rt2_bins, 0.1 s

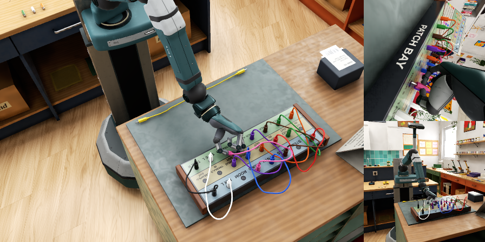R 711 168 85, 78 -36 -52, 42 91 0, 0, tips 18 34 106, 23 55 107, 7 45 63. Base. Camera 1245 -135 1147, -56 16 -81, 38 92 -7

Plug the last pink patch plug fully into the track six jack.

0 128 127 129 128 128 128 255 128 128 128 128 128 128 128 128 128 128 128 128
